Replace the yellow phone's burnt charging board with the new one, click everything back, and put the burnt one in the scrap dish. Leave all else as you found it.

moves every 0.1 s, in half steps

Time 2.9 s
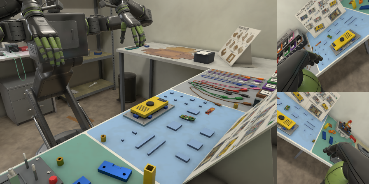C523 R428540419500600500571500430096t515488623i521606624m504606625r487607622l472604602e344520409 L492538491500600500429500570096t515512623i521394624m504394625r487393622l472396602e509513572

R499498502 L499498502
B503500502
B512501508
B524502517
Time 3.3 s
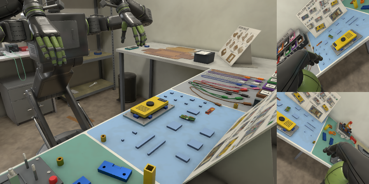C523 R431539418500600500572500431096t515488623i521606624m504606625r487607622l472604602e347520407 L494538491501600500428501569096t515512623i521394624m504394625r487393622l472396602e510513572

B536502525
B545503532
B551504536
B555504538
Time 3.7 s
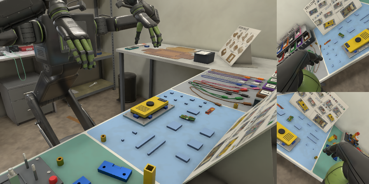C523 R459540410500600500579500438096t515488623i521606624m504606625r487607622l472604602e372520393 L514538488500600500421500562096t515512623i521394624m504394625r487393622l472396602e520513571

B555504539
B553505538
B548504534
B541503528
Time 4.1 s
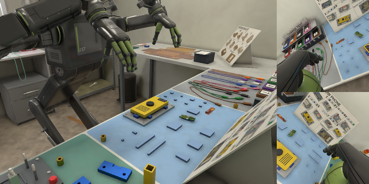C523 R486540405500600500584500446096t515488623i521606624m504606625r487607622l472604602e405520378 L533538488500600500416500554096t515512623i521394624m504394625r487393622l472396602e533513572

B531502522
B520501514
hold
hold
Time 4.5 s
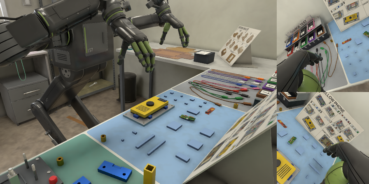C523 R499540404500600500587500450096t515488623i521606624m504606625r487607622l472604602e420520373 L542538489500600500413500550096t515512623i521394624m504394625r487393622l472396602e538513572

hold
hold
hold
hold
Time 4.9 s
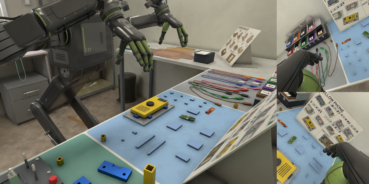C523 R498540404500600500587500450096t515488623i521606624m504606625r487607622l472604602e419520373 L542538489500600500413500550096t515512623i521394624m504394625r487393622l472396602e538513572

hold
hold
hold
R499498502
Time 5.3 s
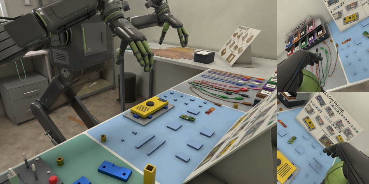C523 R498540404500600500587500450096t515488623i521606624m504606625r487607622l472604602e419520373 L541538489500600500413500550096t515512623i521394624m504394625r487393622l472396602e538513572

R500500504504500500500
R501504510510502499500
R503504515517504498500
R502506524523506499500
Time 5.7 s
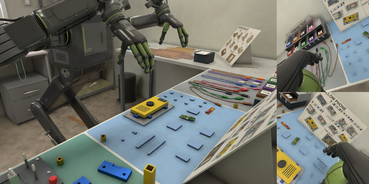C523 R499541406500600510586504449096t515488623i521606624m504606625r487607622l472604602e419521373 L542538489500600500413500550096t515512623i521394624m504394625r487393622l472396602e538513572

R503508531531510499500e494502499
R505508537538512498500
R504504541545514498500
R505500549553518500500e492512498
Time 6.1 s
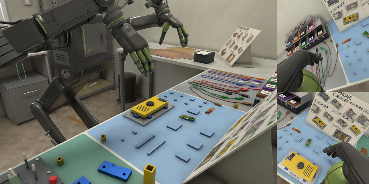C523 R500543416504592538581520444096t515488623i521606624m504606625r487607622l472604602e418523373 L542538489500600500413500550096t515512623i521394624m504394625r487393622l472396602e538514572

R506498551560522504500e494512499
R508490555566526505500e492514498
R508482555573530509500e490514497
R510472552580534513500e485514498
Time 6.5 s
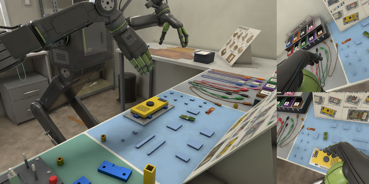C523 R503539429512562577567552448096t515488623i521606624m504606625r487607622l472604602e417525372 L542538489500600500413500550096t515512623i521394624m504394625r487393622l472396602e538513572

R512460544586538518500
R516450537592540524500
R521444523597542531500
R526436507603544537500e482516499
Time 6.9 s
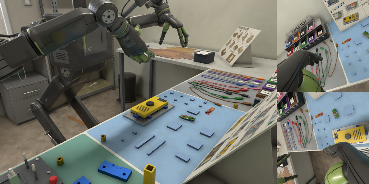C523 R508526436533503594541590483096t515488623i521606624m504606625r487607622l472604602e414530372 L542538489500600500413500550096t515512623i521394624m504394625r487393622l472396602e538513572

R528432491609546543500
R532432472612544549500
R534434455618542552500
R535436442622538552500e479510500
